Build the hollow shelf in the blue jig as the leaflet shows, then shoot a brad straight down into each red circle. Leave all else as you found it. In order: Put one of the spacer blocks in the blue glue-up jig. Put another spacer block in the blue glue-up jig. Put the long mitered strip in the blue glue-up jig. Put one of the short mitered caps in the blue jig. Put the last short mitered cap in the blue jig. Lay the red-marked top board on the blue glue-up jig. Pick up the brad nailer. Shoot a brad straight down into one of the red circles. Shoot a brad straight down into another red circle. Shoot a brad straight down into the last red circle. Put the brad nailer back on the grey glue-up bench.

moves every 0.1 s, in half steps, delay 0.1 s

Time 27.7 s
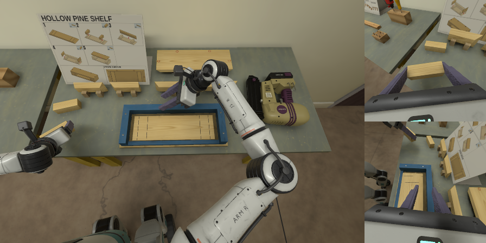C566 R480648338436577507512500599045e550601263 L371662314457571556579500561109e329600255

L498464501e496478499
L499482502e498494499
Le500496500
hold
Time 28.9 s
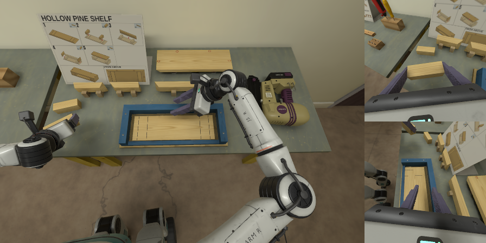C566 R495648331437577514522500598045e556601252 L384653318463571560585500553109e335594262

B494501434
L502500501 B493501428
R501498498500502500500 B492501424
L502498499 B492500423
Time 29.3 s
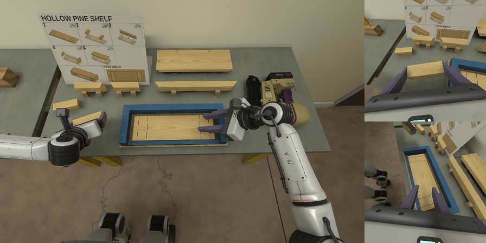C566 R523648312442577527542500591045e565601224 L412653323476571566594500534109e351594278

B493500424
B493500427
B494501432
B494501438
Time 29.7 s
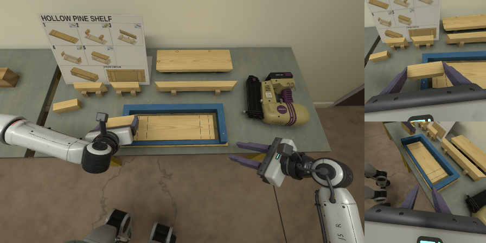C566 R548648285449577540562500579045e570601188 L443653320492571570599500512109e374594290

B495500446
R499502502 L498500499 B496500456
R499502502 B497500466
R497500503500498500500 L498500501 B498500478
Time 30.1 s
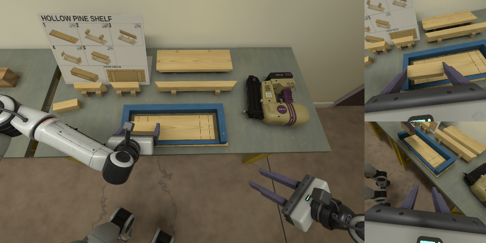C566 R562648264456577547573500568045e568601163 L463653315503571571600500496109e392594297

L498500501 B499500490
R499500502 L498500501 B503500504
R499500502 B511500518
B521501533
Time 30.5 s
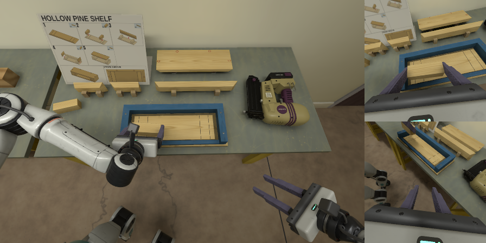C566 R563648262456576548574500568045e567601158 L465653315504571571600500495109e396594298

R500502506 L499502504 B529501546
R498502506 L497502503 B536502557
B541502565
B544503570
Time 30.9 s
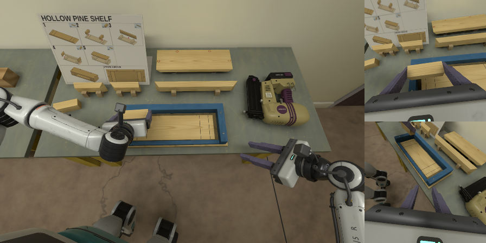C566 R555648294450576540563500578045e574601187 L450653331493571570600500509109e385594303

R499500502 B545503572
B544503570
L498500499 B541503565
R501500498 B536502557
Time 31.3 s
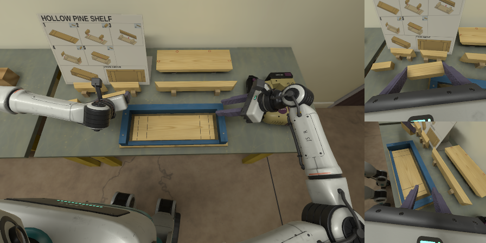C566 R538648332443577530547500588045e576601236 L428653348480571568596500528109e367594308

B529501547
L502498499 B521501534
R503498497 B512501520
R503498497 L502498499
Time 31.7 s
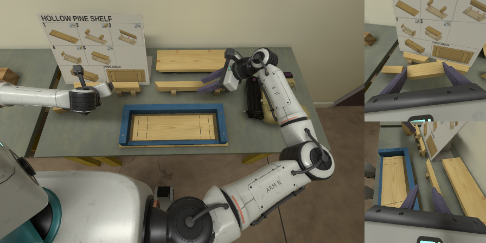C566 R519648359439577521533501595045e572601269 L408654359470571564591500543109e355594310

R503498497
L502498499
R500500500
hold
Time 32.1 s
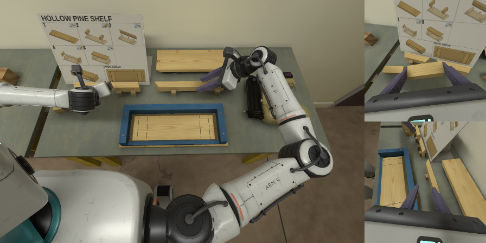C566 R519648359439577521532500595045e572601271 L408653358470571564590500543109e354594310

hold
hold
Re499500502 Le498512499
Le499528498
Re500500500 Le497536497
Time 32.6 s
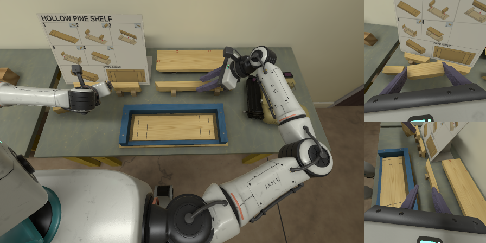C566 R519648359439577521532500595045e572601271 L408653358470571564590500543109e354595310

L511500497500506500500
L531502494500514500500e507492504
L553500490502524501500e516466509
L569506484500532500500e521474508
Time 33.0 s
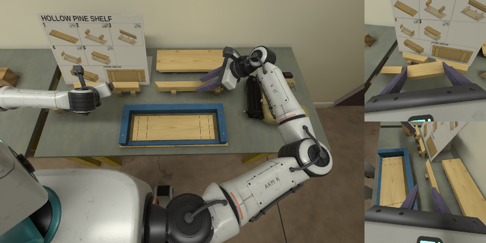C566 R518648359439577521532500595045e572601271 L410653358473571565592500539109e354598310

L578506482498536499500e523490506
L580506483498536499500e523500506
L580508481500536500500e521498508
L580506481500538500500
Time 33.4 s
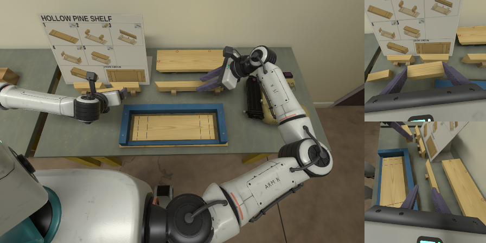C566 R519648359439577521532500595045e572601271 L426655354490571569599500514109e359595312

L580504481500538500500
L580504481501538498500
L581506479501538498500
L579506478500538500500
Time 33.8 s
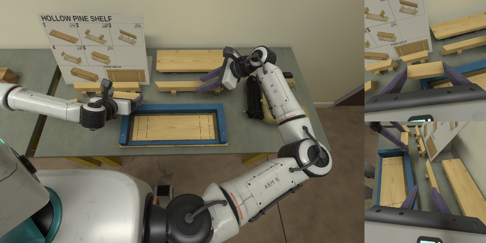C566 R519648359439577521532500595045e572602271 L444656350510571570599500486109e364595313

L579506478500536500500e524496505
L579504478500536500500
L579504476498538499500
L579506476499538498500
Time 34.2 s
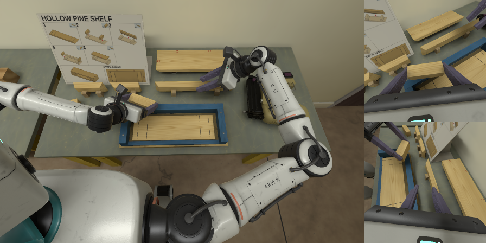C566 R519648359439577521532500595045e572601271 L461657345528571565591501459109e370595314

L579506476501538498500e524500503
L579504476500538500500e526496503
L577504476500536500500e531496502
L577504476501536498500e529502502
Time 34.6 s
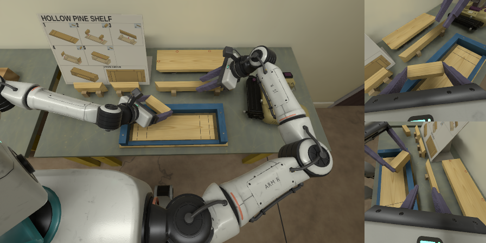C566 R519648359439577521532500595045e572601271 L479659340546571553576501435109e375595315

L575504475501538498500e531510500
L576506473500538500500e535510500
L576504473500536500500e540500499
L576506473500536500500e549494497
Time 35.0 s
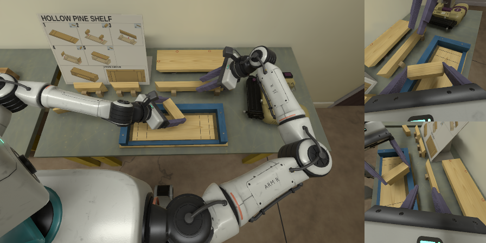C566 R519648359439577521532500595045e572601271 L496660335559571539555500416109e383596315

L574506473500538500500
L574506473500538500500
L572504474500536500500
L571504476500536500500
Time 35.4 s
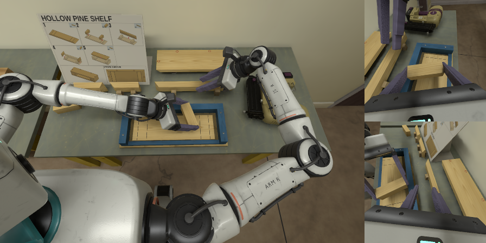C566 R519648359439577521532500595045e572601271 L512661329567572520529500404109e394595313

L563502476501532498500
L550504479501526498500
L533502486500518500500
L518500495500510500500
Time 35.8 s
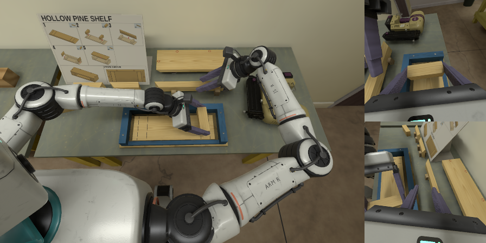C566 R519648359439577521532500595045e572601271 L526662324570571504506500400109e406601310

L507500498e503512497
Le496508499
hold
hold
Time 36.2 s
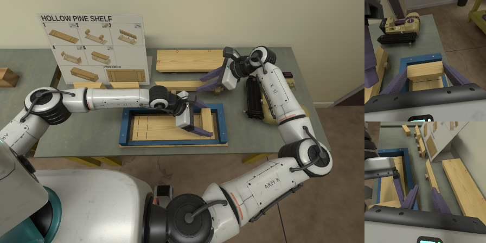C566 R519648359439577521532500595045e572601271 L528663323570571501501500400109e408604309

hold
R500506500 L500504500
R500518500e500518500 L500518500e500520500
R500532500e500534500 L500534500e500536500
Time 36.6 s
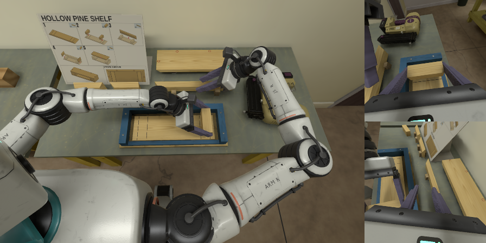C566 R519649359439577521532500595045e572601271 L528663323570571501502500400109e408604309

R500540500e500542500 L500540500e498542499
R500536500e500536500 L500534500e500534500
R500524500e500526500 L500522500e499524502
R500508500
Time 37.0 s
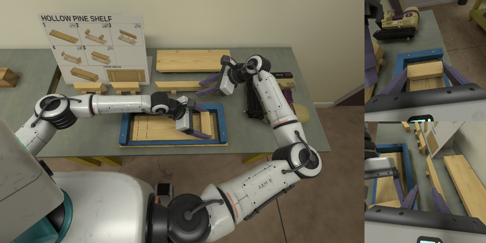C566 R518657359439577521532500595045e572609271 L528671323570571501502500400109e408612309

hold
hold
hold
hold
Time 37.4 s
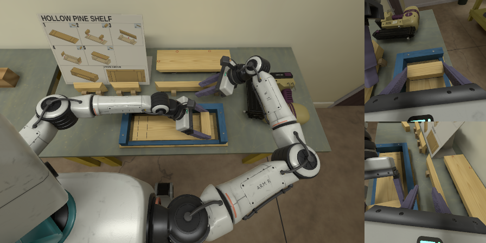C566 R518657359439577521532500595045e572610271 L528671323570571501502500400109e408613309

L500502500
hold
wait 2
R500502500 L500502500
R500506500 L500506500
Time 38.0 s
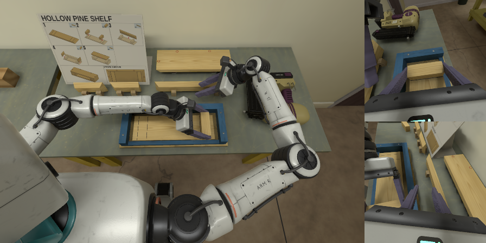C566 R519657359439577521532500595045e572610271 L528672323570571501502500400109e408613309

R500508500 L500508500
R500506500
hold
hold
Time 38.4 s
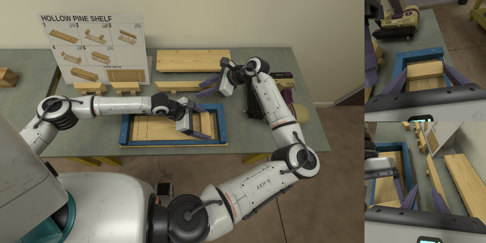C566 R518658359439577521532500595045e572611271 L529673323570571501502500400109e408614309

L500502500500500500511
hold
hold
hold
L500500500
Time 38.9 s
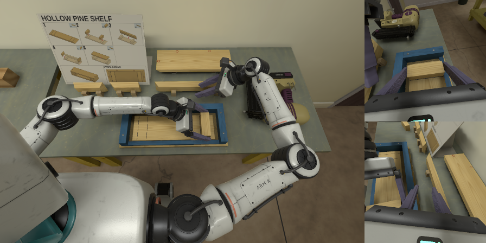C566 R519659359439577521532500595045e572611271 L528673323570571501502500400120e408614309

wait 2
R500498500 L500498500
R500488500e500494500 L500488500e500492500
R500472500e500478500 L500472500e500476500
R500460500e500462500 L500460500e500462500
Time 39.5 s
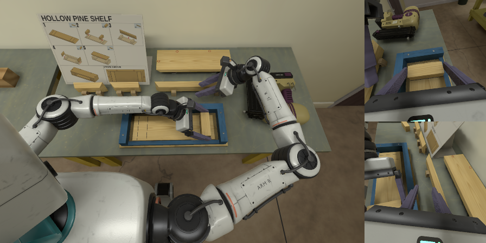C566 R519657359439576521532500595045e572610271 L529671323570571501502500400120e408613309

R500456500e500458500 L500458500e502458501
R500466500e500462500 L500464500e502462499
R500480500e500476500 L500480500e504480499
R500494500 Le500494500
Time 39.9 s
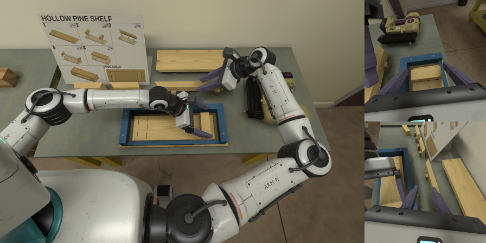C566 R519648359439577521532500595045e572602271 L528662323570571501502500400120e408605309

hold
hold
hold
L498496499
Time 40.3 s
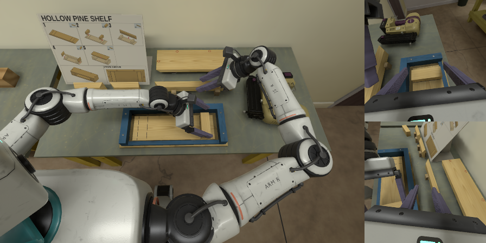C566 R519648359439577521532500595045e572601271 L528663323570571501501500400120e408604309

L487482503500496500500
L471466506500490500508
R500500500 L439474516500480500500
L409490520500472500500
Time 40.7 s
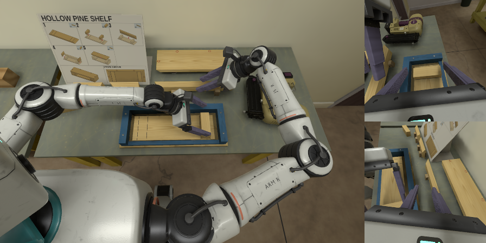C566 R519648359439576521532500595045e572601271 L524658324570571505507500400120e404600311

L394502524500468500500
R502500501 L394506524498466499500
L394510524498464501500
L392510524498464501500
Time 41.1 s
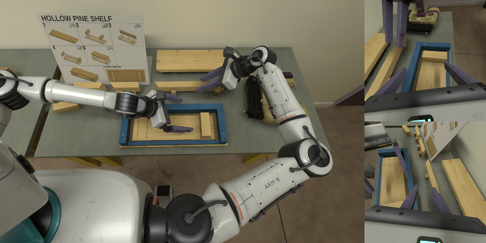C566 R519648359439576521532500595045e572601271 L501658329567571522531500405128e385593315

L392510524500466500500
L392510524500466500500e422516489
R501500502 L392510524499464502500e425510485
L389510525499464502500e429514480
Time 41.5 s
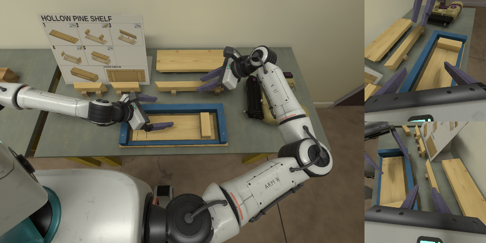C566 R519648360439576521532500595045e572601271 L478660335559570539555500416128e366596313

L389512525499464502500e425514477
L390512523499466502500e427512473
L390512523499466502500e431510470
R502498501 L390510523500464500500e434506467
